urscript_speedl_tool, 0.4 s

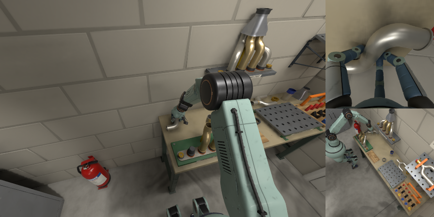R 80 672 567, -24 95 21, -97 -25 0, 24, tips 0 -47 147, 6 3 148, -6 3 148. Base. Head -14 45. Camera 1461, 0 70 71, 100 0 0

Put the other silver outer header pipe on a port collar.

speedl(in_tool([-0.002, 0.003, -0.012, 0.00, 0.00, 0.00]), a=5)
rq_move(181)
set_thumb([0.000, 0.077, -0.026])
set_index([-0.071, -0.042, -0.083])
set_middle([0.068, -0.038, -0.082])
set_base([0.000, 0.000, 0.000])
set_head([0.00, 0.00])
